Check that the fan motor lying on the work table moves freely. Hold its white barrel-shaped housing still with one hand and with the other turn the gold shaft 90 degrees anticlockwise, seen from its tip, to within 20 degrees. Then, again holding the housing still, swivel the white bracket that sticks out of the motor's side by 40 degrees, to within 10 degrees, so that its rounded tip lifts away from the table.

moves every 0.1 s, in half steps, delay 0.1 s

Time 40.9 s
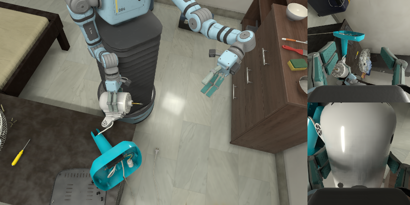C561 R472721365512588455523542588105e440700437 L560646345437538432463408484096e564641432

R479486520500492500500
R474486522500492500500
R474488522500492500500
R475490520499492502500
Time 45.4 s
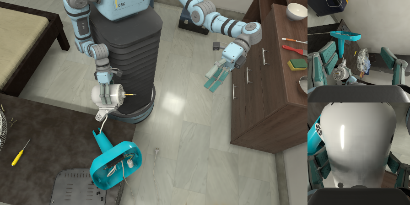C561 R463714372514588456513543589105e425694439 L560636345436538433463408483096e564632432

R460520521488500514500
R448524523486500517500
R442520517487496515500
R437516510489494512500
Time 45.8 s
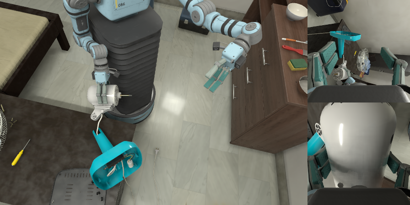C561 R457719374508586450509549586105e420692451 L560636345436538433463408483096e564632432

R436514502490494510500
R443510499491494508500
R454504499493494505500
R467498502495496504500
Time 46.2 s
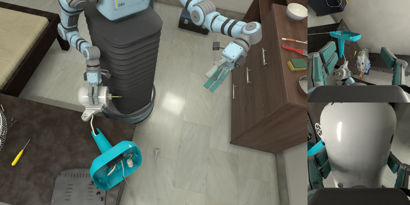C561 R443725374503582442500558582105e402685452 L560636345436538433463408483096e564632432

R482494503
hold
hold
hold
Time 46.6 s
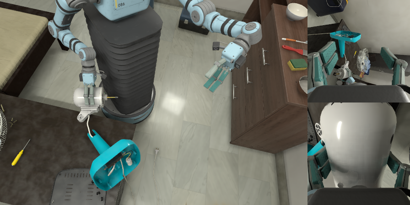C561 R438726373502581441497559581105e395682450 L560636345436538433463409483096e564632432

hold
R499492506 L500494504
Re505490507 L500486504
R500492504e507484508 L501478503e500480500
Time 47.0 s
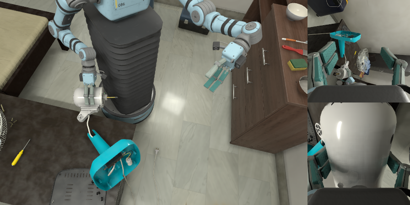C561 R438726374502581441497559581105e395682451 L560635345436538433463409483096e564632432

Re512468511 L501470503e500468500
Re515460513 L501464503e500464500
Re512464511 L501466505e500466500
R500492507e502484508 Le500486500
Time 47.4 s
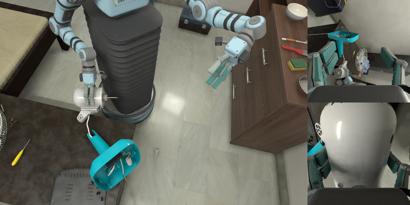C561 R438726373502581441497559581105e397678452 L560629345436538433463408483096e564626432

Re510468510 L500474504e499478502
Re512456511 L501462503e499464502
Re511458509 L501464503e500462500
Re511460509 L500466504e500464500
